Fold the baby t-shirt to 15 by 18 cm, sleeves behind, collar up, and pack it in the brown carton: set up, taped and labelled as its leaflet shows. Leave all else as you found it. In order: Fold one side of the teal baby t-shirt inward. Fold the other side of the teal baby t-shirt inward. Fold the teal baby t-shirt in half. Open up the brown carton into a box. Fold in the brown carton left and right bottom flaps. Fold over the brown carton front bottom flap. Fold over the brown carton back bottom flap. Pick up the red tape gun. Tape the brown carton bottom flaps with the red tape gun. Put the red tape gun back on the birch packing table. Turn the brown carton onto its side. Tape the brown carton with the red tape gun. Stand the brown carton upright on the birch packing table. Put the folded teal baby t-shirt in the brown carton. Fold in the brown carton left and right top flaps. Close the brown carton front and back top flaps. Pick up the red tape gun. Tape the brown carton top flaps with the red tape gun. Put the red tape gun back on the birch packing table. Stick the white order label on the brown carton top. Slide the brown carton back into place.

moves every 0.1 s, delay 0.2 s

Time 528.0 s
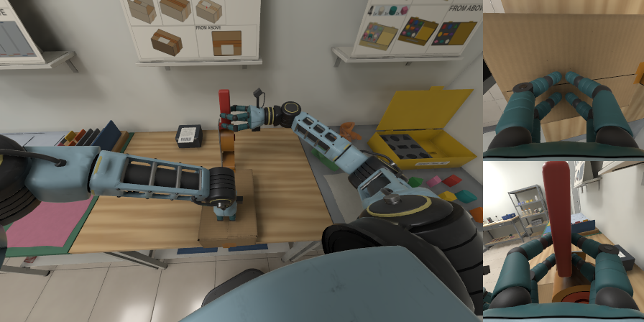C550 R486583368400504498498518598015t519483630i519514630m481516630r481485630e586587309 L489629308501598521503479598004t519510632i519490631m481490631r481511631e425538276 E474550

R500494479510500501500i497465477m497461473r497535479e512498491
R500495478509500501500i497465476m497462473r497535478
R500495478509500500500i497465477m497461473r497535479
R500496478509499500500i497465477m497462474r497535479
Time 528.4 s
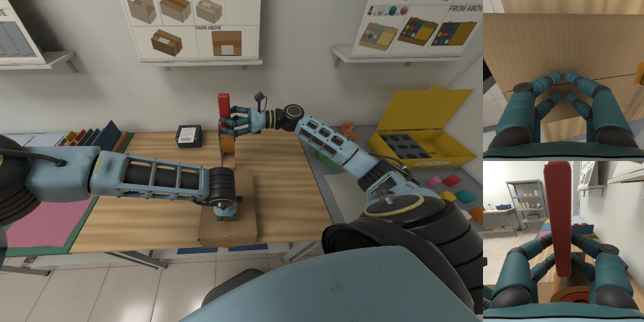C550 R487582362400504499499504600015t519483630i519514630m481516630r481484631e591586305 L489629308501598521503479598004t519510632i519490631m481490631r481511631e425538276 E474550

R501497477508499500500i497465477m497462474r497535479
R500498477507499500500i497465477m497462474r497535479
R501498477507500500500i497465477m497462474r497535479
R500499477506500500500i497465477m497462474r497534479
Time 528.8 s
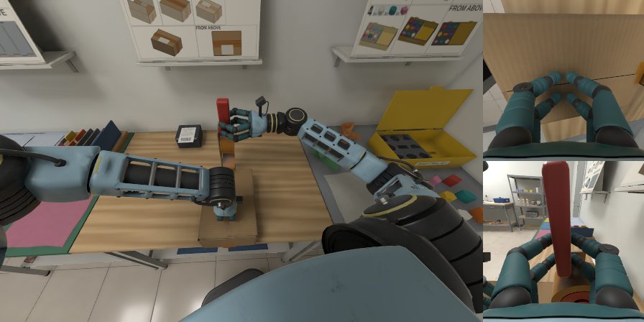C550 R487580355400504499499494600015t519483630i519514630m481516630r481485630e595585302 L489629308501598521503479598004t519510632i519490631m481490631r481511631e425538276 E474550

R500499476506500500500i497465477m497461474r497534479
R500499477505500500500i497465477m497461474r497534480
R500500477504500500500i497465477m497461474r497533480 Lm500491502
R500501477503499500500i497465477m497461474r497533480
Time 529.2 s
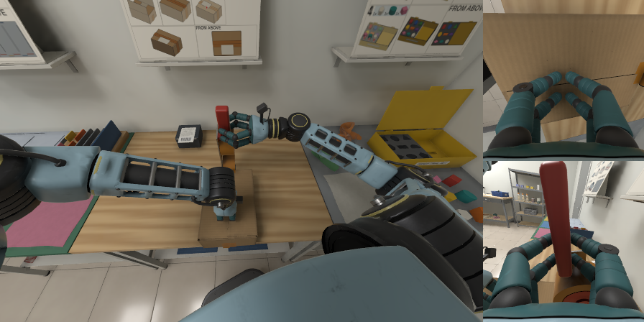C550 R487580348400504499499484599015t519483630i519514630m481517630r481486630e599585298 L489629308501598521503479598004t519510632i519490631m481490631r481511631e425538276 E474550

R500502478503499500500i497465477m497460473r497534480
R500502480503500500500i497465477m497461473r497534479
R500502482502500500500i497465477m497461473r497534479e507496492 Li500495502
R500501485502500500500i497465477m497461474r497534479e507496493
